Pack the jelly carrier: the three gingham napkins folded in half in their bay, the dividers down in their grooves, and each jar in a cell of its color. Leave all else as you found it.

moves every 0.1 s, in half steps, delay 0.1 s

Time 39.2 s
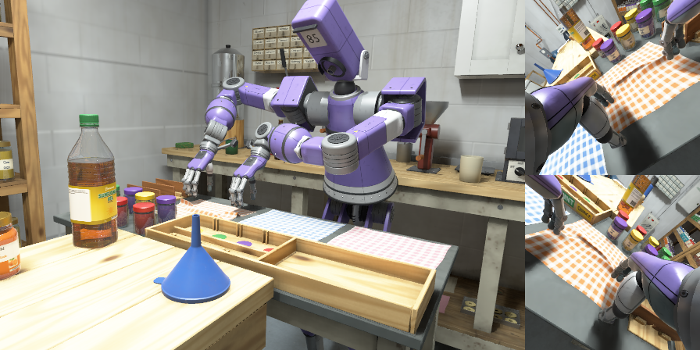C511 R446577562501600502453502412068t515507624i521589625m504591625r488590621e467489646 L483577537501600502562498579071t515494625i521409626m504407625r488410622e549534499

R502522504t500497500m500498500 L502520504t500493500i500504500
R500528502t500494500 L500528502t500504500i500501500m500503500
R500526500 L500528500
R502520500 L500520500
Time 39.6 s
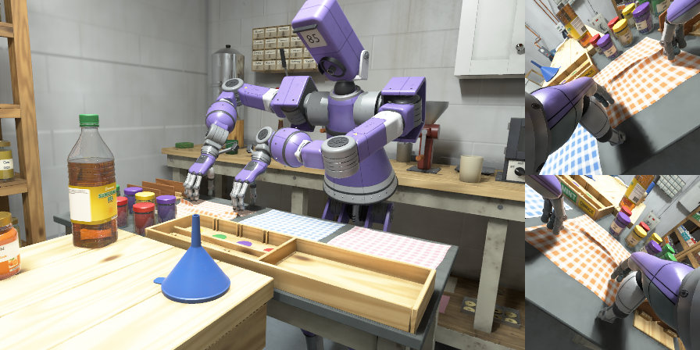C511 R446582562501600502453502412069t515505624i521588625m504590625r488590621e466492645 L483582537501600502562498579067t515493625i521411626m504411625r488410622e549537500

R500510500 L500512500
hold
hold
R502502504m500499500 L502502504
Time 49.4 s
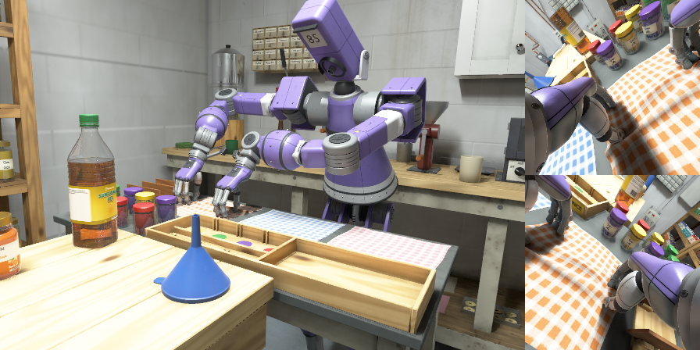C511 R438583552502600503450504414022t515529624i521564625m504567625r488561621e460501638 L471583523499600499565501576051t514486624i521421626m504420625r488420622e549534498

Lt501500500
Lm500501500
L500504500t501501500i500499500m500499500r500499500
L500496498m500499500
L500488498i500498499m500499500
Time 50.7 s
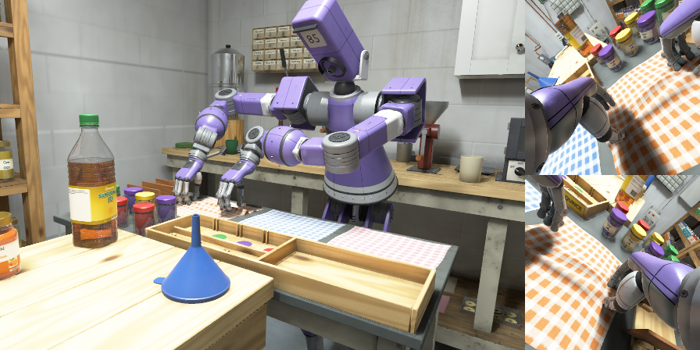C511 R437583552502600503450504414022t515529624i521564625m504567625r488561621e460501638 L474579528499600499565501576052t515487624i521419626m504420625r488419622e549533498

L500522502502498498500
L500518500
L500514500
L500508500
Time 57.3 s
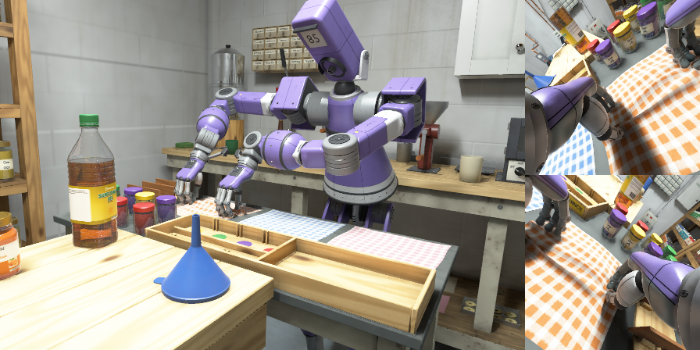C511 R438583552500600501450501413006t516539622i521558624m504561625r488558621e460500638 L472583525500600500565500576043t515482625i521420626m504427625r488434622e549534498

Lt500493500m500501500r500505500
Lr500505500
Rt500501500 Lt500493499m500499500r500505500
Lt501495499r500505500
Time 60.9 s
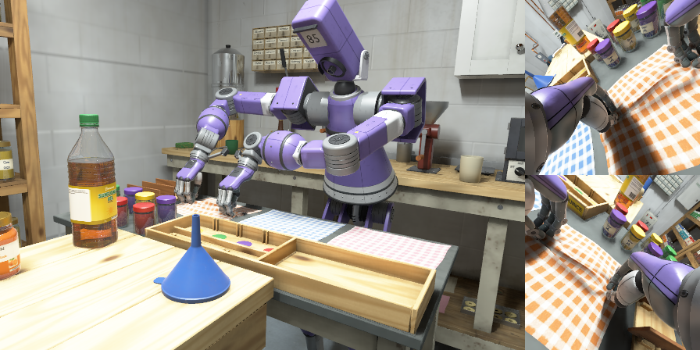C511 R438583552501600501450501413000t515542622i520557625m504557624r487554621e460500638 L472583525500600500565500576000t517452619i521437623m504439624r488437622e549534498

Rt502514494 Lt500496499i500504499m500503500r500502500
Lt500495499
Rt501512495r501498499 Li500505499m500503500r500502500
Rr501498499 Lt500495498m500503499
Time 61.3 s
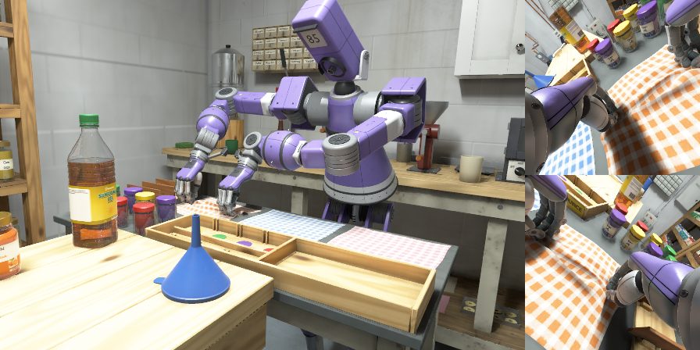C511 R438583552500600501450501414000t516543622i521556625m504556623r487553621e460500639 L472583525500600500565500576000t517452620i521438624m504441624r488439622e549534498

Lt500494498i500506499m500504499r500502500
hold
hold
Lt500493497i499507498m500504499r499502500
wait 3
R500500502 L502500502
R500496502 L502496502
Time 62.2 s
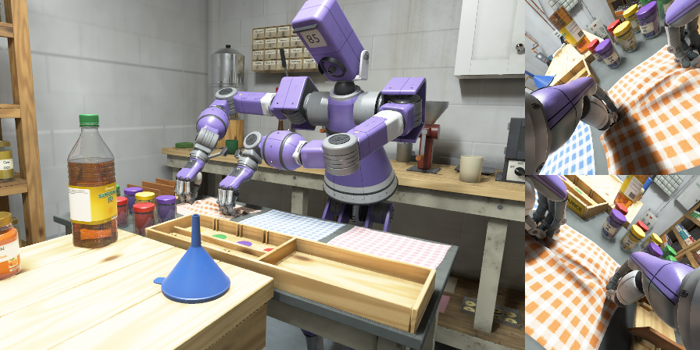C511 R438583552501600501450501414000t516544622i522556625m504556623r488552620e460500639 L472583525500600500565500576000t516451620i520438624m504443624r487442622e549534498

R500488500 L500490500i500507498
R500484500498500500500 L500484500t501493497
R500482500 L500482500
R500482500 L500482500i500507498m501503499
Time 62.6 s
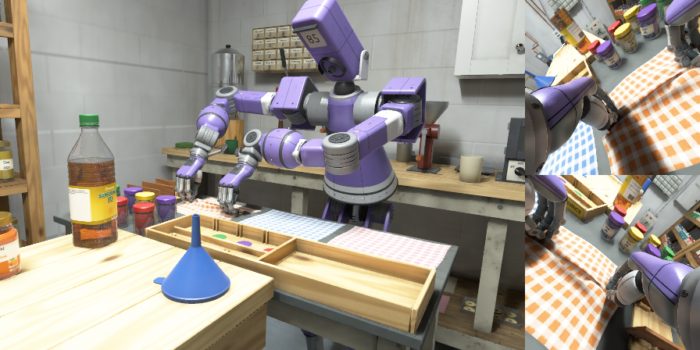C511 R438580552501600501450501414000t515544622i522556625m504556623r488551620e461498639 L473581525500600500565499576000t516451620i521439624m504444624r487443622e549533498

R500482498 L500482500
R500484498 L500482500r500501500
R500484500 L500484500
R500482500t502512495 L500484500t500492497
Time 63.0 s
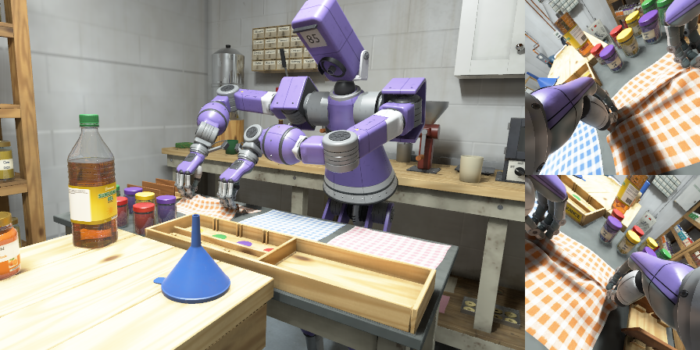C511 R438577552501600501450501414000t515544622i522556625m504556623r488551620e462496640 L473577525500600500565500576000t517451620i521439624m504444624r487443622e549532498

R500482500 L500484500
R500482500 L500482500
R498484500498500500500 L500482500i499508498m500504499
R498484500 L498482500m500504498
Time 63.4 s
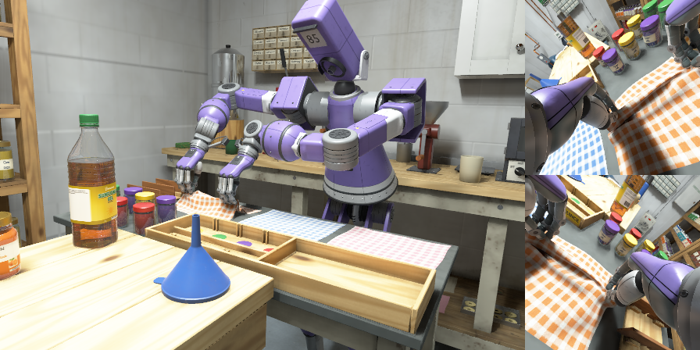C511 R438573552501600500450500414000t515544622i522556625m504556623r488551620e462494641 L473573525501600500565500576000t517451621i521438625m504443625r487443622e548530497

R500488500 L500488500
R500490500 L500492500t501491496m500505498r500501500
L500496500
hold
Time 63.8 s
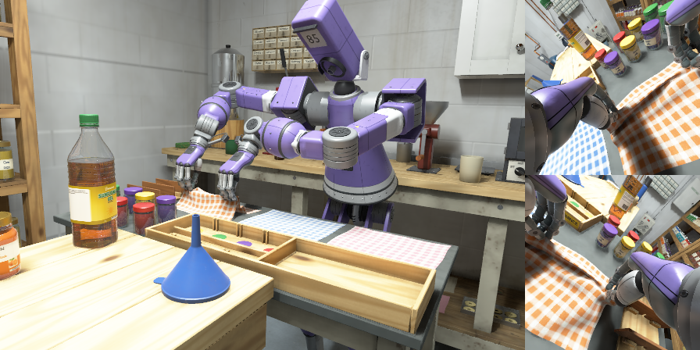C511 R438571552500600500450500413000t515544622i522556625m504556623r488551620e463493641 L472571525500600500565500576000t516451621i521439625m504444625r487444622e548529497

Li500509497
hold
R500498500 L500500500e500492498
R500492500 L500492500e498484496
R500486500 L500484500e495476494
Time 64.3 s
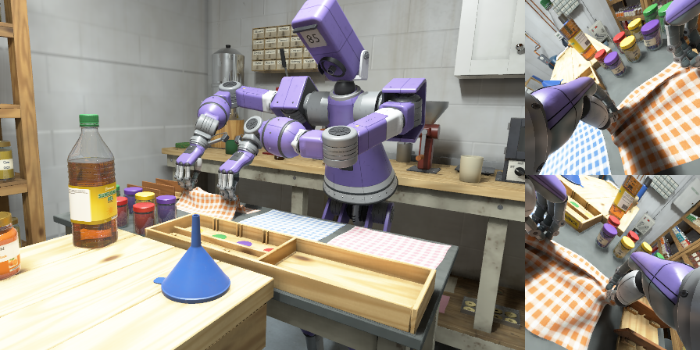C511 R438570552500600500450500413000t515544622i522556625m504556623r488551620e463493641 L472571525501600500565500576000t517451621i521439625m504445625r487444622e548528497

R500476500 L500476500500498502500e495468491
R498468500 L500470500e493468493
R498466500500498500500 L502466498500498500500e495464493
R500468498 L502466500e493460495
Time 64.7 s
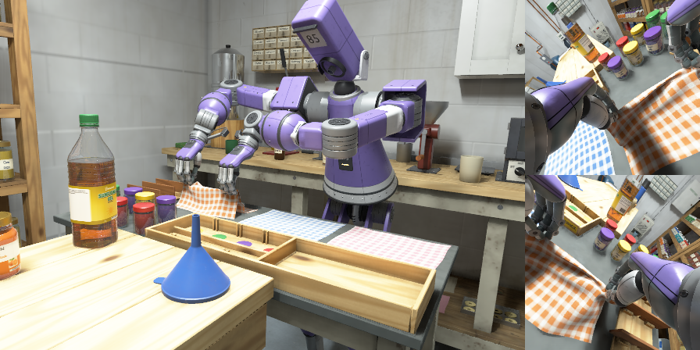C511 R437565552500600500450500413000t515544622i522556625m504556623r488551620e464490642 L473565525500600500564500577000t517451621i521439625m504445625r487444622e547522495

R500468498 L502466500e495460494
R500468498 L502468500e496462496
R498466498500498500500 L502466498500498500500e496458496
R498466498 L500468498e498462496
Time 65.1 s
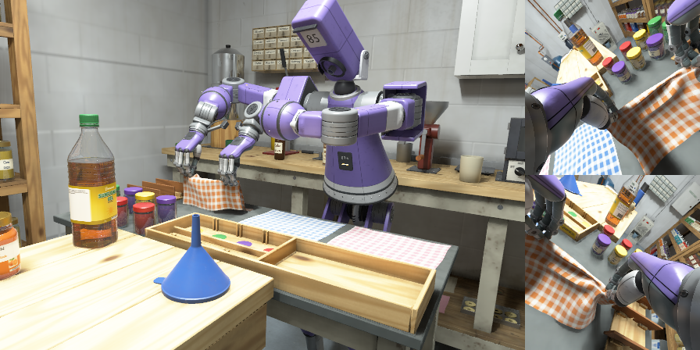C511 R437558552500600500451500413000t515544622i522556625m504556623r488551620e465488643 L473558525500600500563500577000t517451621i521439625m504445625r487444622e546513494

R498468496 L500468498e500462496
R499468494 L502466498e498456498
R499468492 L504468496e502460496
R499468492500498500500 L503470494500498500500e502462498
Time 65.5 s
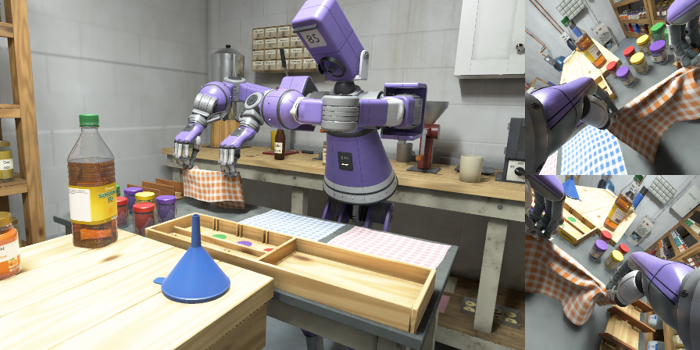C511 R437551551500600500451500413000t515544622i522556625m504556623r488551620e466487643 L473552525500600500563500578000t517451621i521439625m504445625r487444622e546505494

R499468490 L501466492e504458498
R499470488 L501468492e504464498
R499470488 L503470492e504474498
R499470488 L503470492e506470497
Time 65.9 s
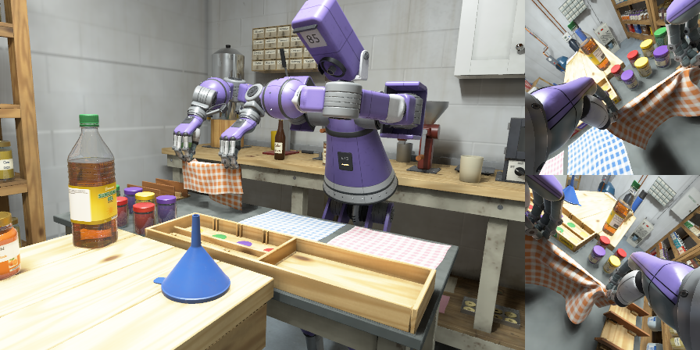C511 R437545548500600500452500412000t515544622i522556625m504556623r488551620e465489643 L474545523500600500562500578000t517451621i521439625m504445625r487444622e547498493

R501476488 L503474494e508468497
R501484492500498500500 L502484496e502474502
L500492496500498500500e504482500
L500498498e502492500
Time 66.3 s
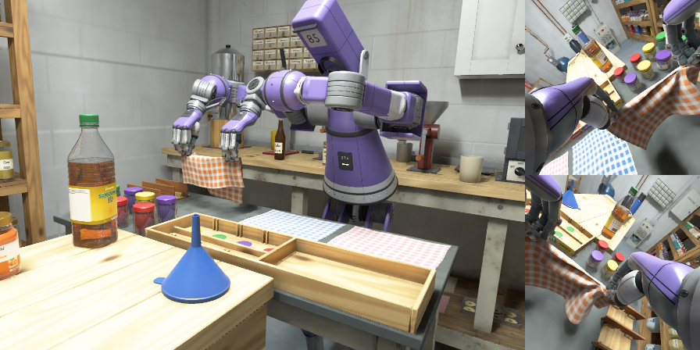C511 R437541547500600500453500412000t515544622i522556625m504556623r488551620e464490642 L474542522500600500562500578000t517451621i521439625m504445625r487444622e548493493

hold
hold
hold
hold
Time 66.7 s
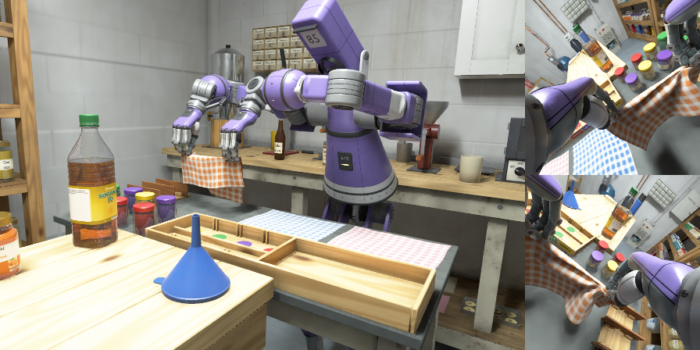C511 R437541547500600500453500412000t515544622i522556625m504556623r488551620e464490642 L474541522500600500562500579000t517451621i521439625m504445625r487444622e548492493

hold
hold
hold
hold
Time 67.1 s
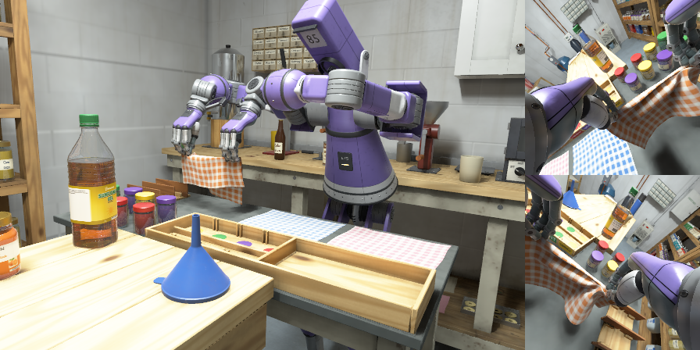C511 R437541547500600500453500412000t515544622i522556625m504556623r488551620e464490642 L474541522500600500562500579000t517451621i521439625m504445625r487444622e548492493

hold
hold
hold
hold
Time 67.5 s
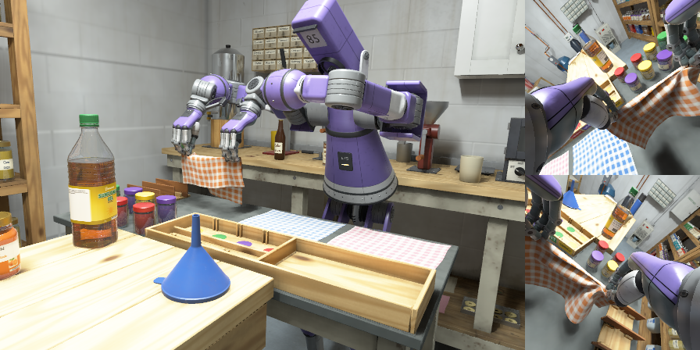C511 R437541547500600500453500412000t515544622i522556625m504556623r488551620e464490642 L474541522500600500562500579000t517451621i521439625m504445625r487444622e548492493

hold
B500502500
B500507500
B500515500
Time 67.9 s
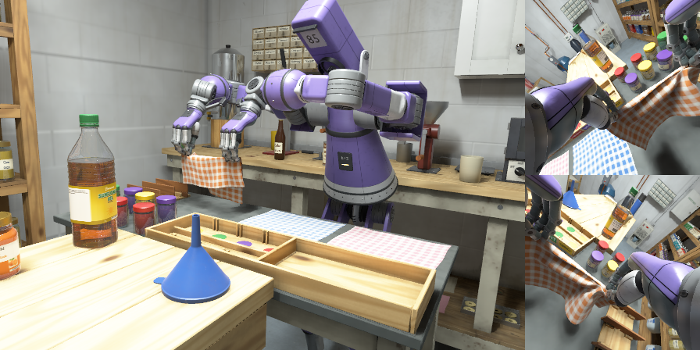C511 R437541546500600500453500412000t515544622i522556625m504556623r488551620e465490641 L474541522500600500562500579000t517451621i521439625m504445625r487444622e549492492

B500523500
B500529500
B500532500
B500534500
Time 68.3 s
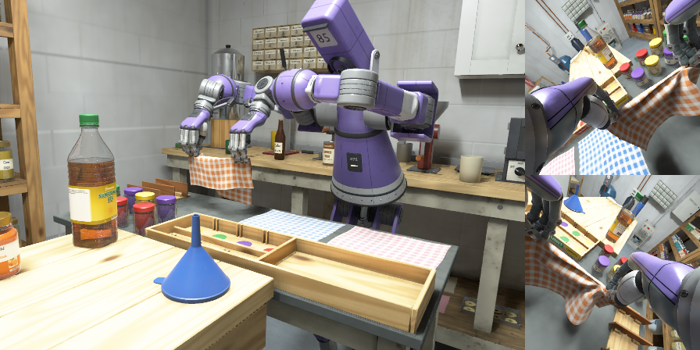C511 R447541540500600500453500412000t515544622i522556625m504556623r488551620e474490635 L484541515500600500562500579000t517451621i521439625m504445625r487444622e558492486

B500534499
B500531499
B500526500
B500519500
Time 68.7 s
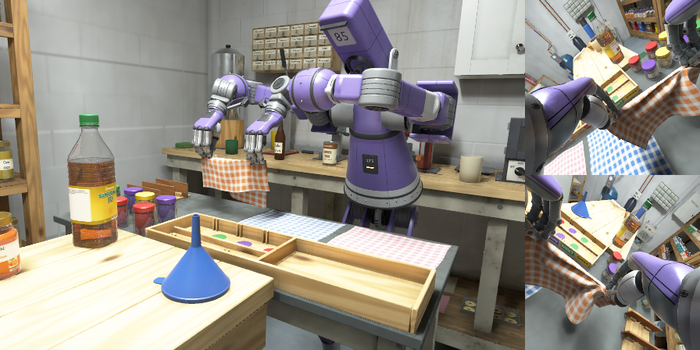C511 R458541533500600500453500412000t515544622i522556625m504556623r488551620e484490628 L495541508500600500562500579000t517451621i521439625m504445625r487444622e568492479

B500510500
hold
hold
B500500500
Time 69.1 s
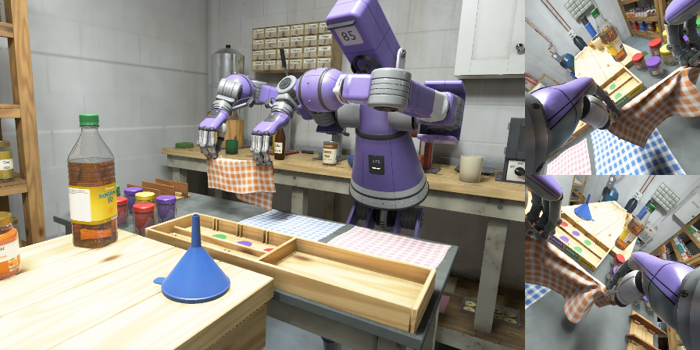C511 R459541532500600500453500412000t515544622i522556625m504556623r488551620e487490627 L496541507500600500562500579000t517451621i521439625m504445625r487444622e570492478

hold
hold
hold
hold
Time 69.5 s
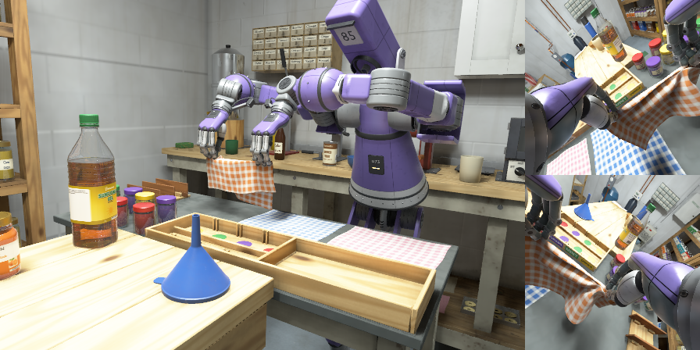C511 R460541532500600500453500412000t515544622i522556625m504556623r488551620e487490627 L497541507500600500562500579000t517451621i521439625m504445625r487444622e570492478

hold
hold
hold
hold
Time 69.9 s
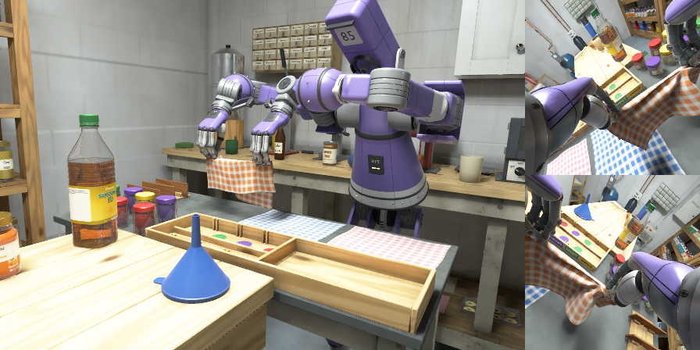C511 R460541532500600500453500412000t515544622i522556625m504556623r488551620e487490627 L497541507500600500562500579000t517451621i521439625m504445625r487444622e570492478

hold
hold
hold
hold
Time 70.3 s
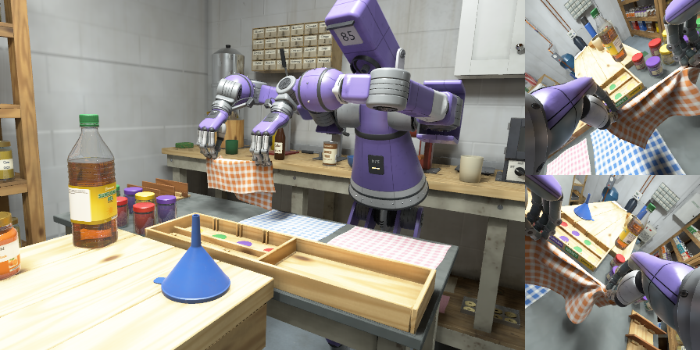C511 R460541532500600500453500412000t515544622i522556625m504556623r488551620e487490627 L497541507500600500562500579000t517451621i521439625m504445625r487444622e570492478

hold
hold
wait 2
R502500498 L502500498
R511496489498500502500 L511494489498500502500
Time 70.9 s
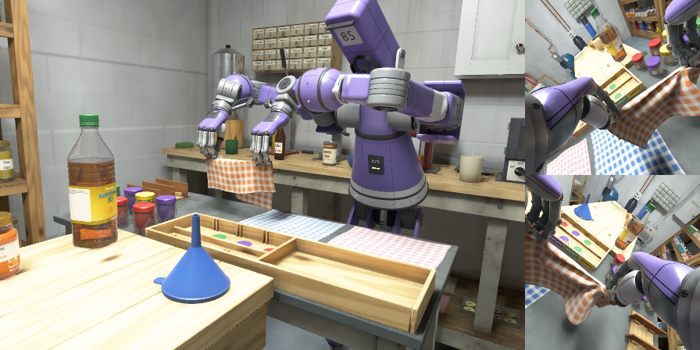C511 R460541532500600500453500412000t515544622i522556625m504556623r488551620e487490627 L497541507500600500562500579000t517451621i521439625m504445625r487444622e570492477

R521490475496500502500 L523490475496500502500
R534484462494500505500 L536484460494500505500
R543482451493500505500 L545480451493500505500
R546482444491500505500 L546480446493500505500
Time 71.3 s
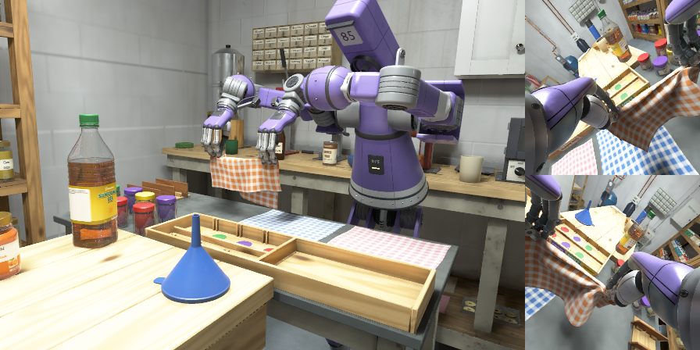C511 R466538524498600496453495412000t515544622i522556625m504556623r488551620e483497623 L503538500497600496562505578000t517451621i521439625m504445625r487444622e577491471

R544482445491500505500 L546482444491500505500e556484457
R542486445491500505500 L544486443491500507500e558486459
R542490443491500505500 L544490443493500507500e558492461
R542494441493500505500 L542492443493500505500e558498463
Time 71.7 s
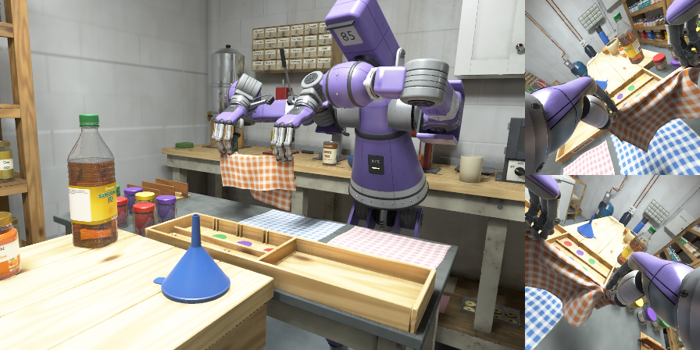C511 R475535513494599489453487413000t515544622i522556625m504556623r488551620e477514610 L512535488492599490562513578000t517451621i521439625m504445625r487444622e589488462

R541496439493500505500 L542494441492498503500e560500465
R541496439493500505500 L541498439493498505500e563502467
R539498439493500505500 L539500437493500505500e567502470
R539498437493498505500 L539498435493500505500e569502474
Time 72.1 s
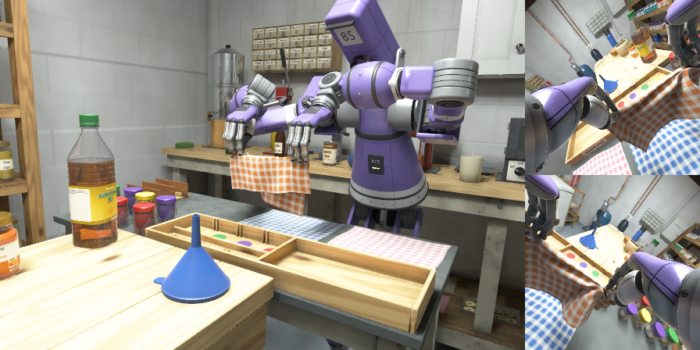C511 R483534500491598483453481414000t515544622i522556625m504556623r488551620e474526592 L521535475488598485561519577000t517451621i521439625m504445624r487444622e602489456

R539498435493500505500 L539496435494500505500e570504476
R539498433493500505500 L539498435494500505500e570506480
R535498434492500503500 L535498436493500505500
R535500434492500503500 L534500432493500505500
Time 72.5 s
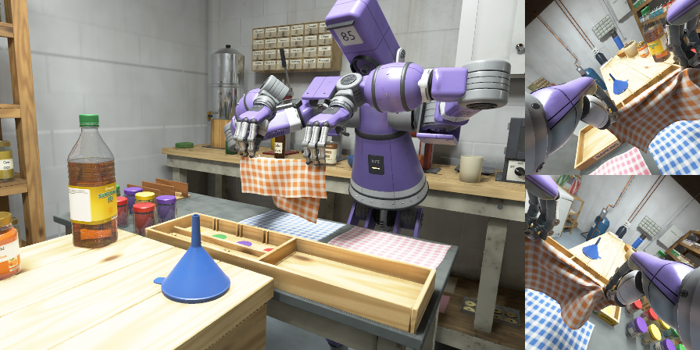C511 R491534486488597478454475415000t515544622i522556625m504556623r488551620e476531575 L528534462485597480560525576000t517451621i521439625m504445624r487444622e617490452

R533500434493500505500 L534500432493500505500
R533500434491500505500 L532500432493500507500
R530500432491500505500 L530500432493500507500e562508497
R528500432493500505500 L528500432493500505500
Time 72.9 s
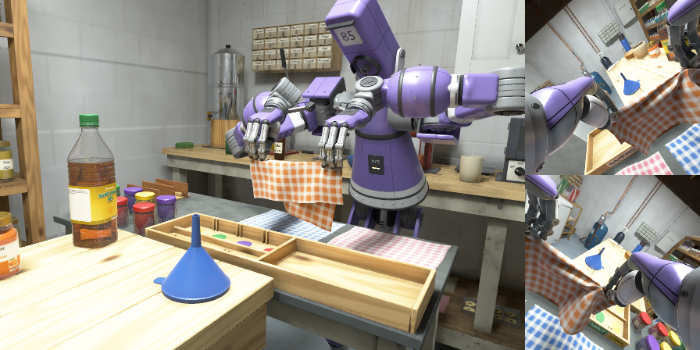C511 R497534472486595473455469416000t515544622i522556625m504555623r488551620e480534561 L535534448481595476559531575000t517451621i521439625m504445624r487444622e630493450

R527500433493500505500 L527498433493500505500
R524500431492500503500e520500447 L524500431494500505500
R522502431492500503500 L524502429494498505500
R520502429493500505500 L522502427494498505500
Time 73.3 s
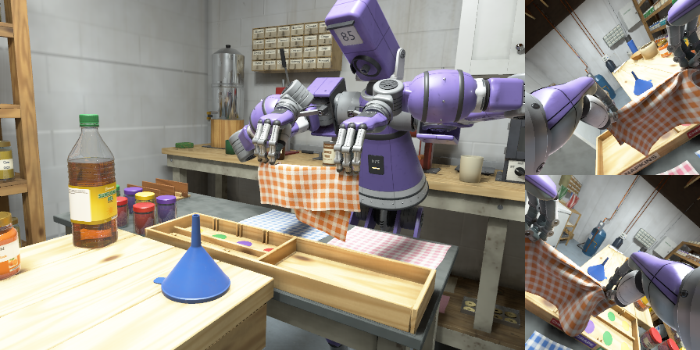C511 R502534458483593468456464418000t515544622i522556625m504555623r488551620e485534549 L540534433478593471558536573000t517451621i521439625m504445624r487444622e640495451

R520502429493498505500 L520502427494500505500
R518502427492498503500 L518502426495500507500
R516502426492500503500 L518502426493500507500e529508505
R514504426492500503500 L514502426493500505500
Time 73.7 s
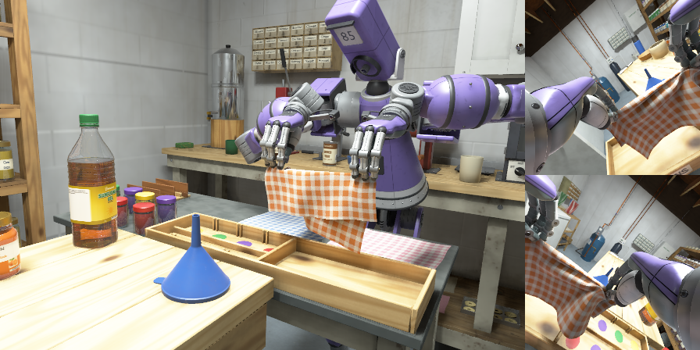C511 R506534443481591464457459419000t515544622i522556625m504555623r488551620e491534538 L544534418475591468556541572000t517451621i521439625m504445624r487444622e646498452

R510502426493500505500 L512502426494500505500
R506504427493500505500 L508506427494500505500
R502504429492500503500 L504506429494500505500
R498508432492500503500 L498508432494500505500
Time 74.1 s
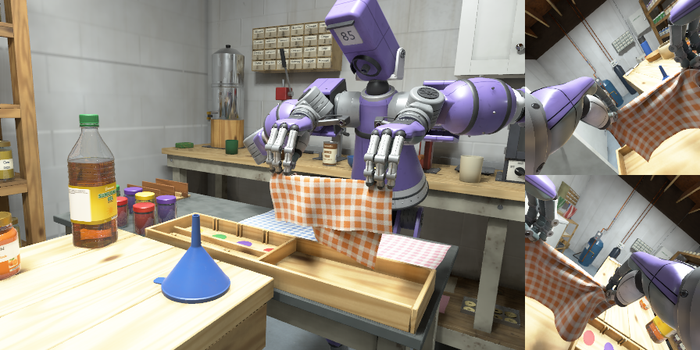C511 R508535428478589460458455421000t515544622i522556625m504555623r488551620e498533529 L546535403472589464555545570000t517451621i521439625m504445624r487444622e647500452

R494510430e528484465 L494510430494500505500e481506496
R490518431494500503500e530484466 L492516430e475506495
R488522433e533488468 L490520433496500502500e471510495
R488520447496500500500e529492475 L490520447496500502500e471512495
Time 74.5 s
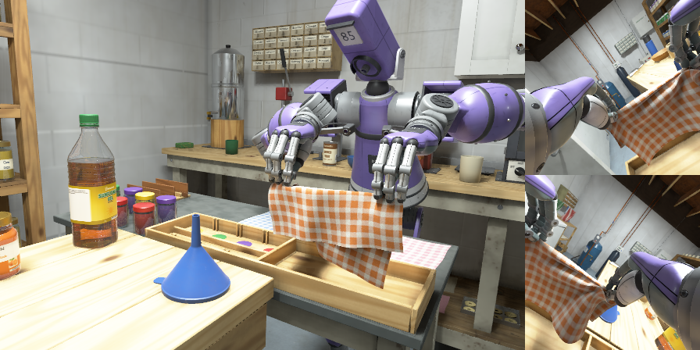C511 R507538413477587457459452423000t515544622i522556625m504555623r488551620e505530522 L544538388470588462555548569000t517451621i521439625m504445624r487444622e642501451

R490516463496500500500e520494484 L492516463
R492506483 L494506483498498502500
L497504494
hold
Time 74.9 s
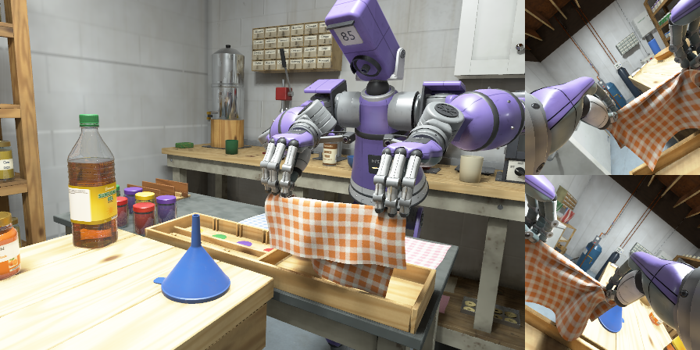C511 R505540408477587456459450423000t515544622i522556625m504555623r488551620e508529519 L543540383470587461554549568000t517451621i521439625m504445624r487444622e639503450

R500500500
hold
hold
hold
